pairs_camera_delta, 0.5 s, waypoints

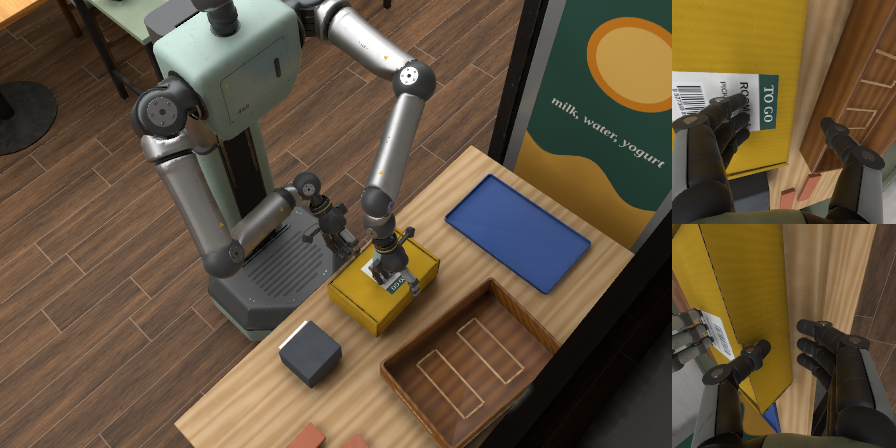R 44 77 1818, 52 76 38, -50 -8 86, 30, tips 0 -25 145, 23 23 146, 0 23 146, -23 22 146. L 165 153 1688, 27 67 69, 67 39 -64, 83, tips 0 53 145, 23 -50 146, 0 -48 147, -23 -49 146. Base. Camera 1646, -5 -52 -85

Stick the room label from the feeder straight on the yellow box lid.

R: position x=+0 y=+0 z=+0 grip=+1 thumb thumb_x=+0 thumb_y=-1 thumb_z=+0 index index_x=+0 index_y=+0 index_z=+0 middle middle_x=+0 middle_y=+0 middle_z=+0 ring ring_x=+0 ring_y=+0 ring_z=+0 | L: position x=-34 y=-26 z=+22 rotation rx=+0.0 ry=+0.1 rz=-0.1 grip=+5 thumb thumb_x=+0 thumb_y=+0 thumb_z=+0 index index_x=+0 index_y=-2 index_z=+0 middle middle_x=+0 middle_y=-5 middle_z=+0 ring ring_x=+0 ring_y=-2 ring_z=+1 | base forward=+0 left=+0 turn_left=+0.0
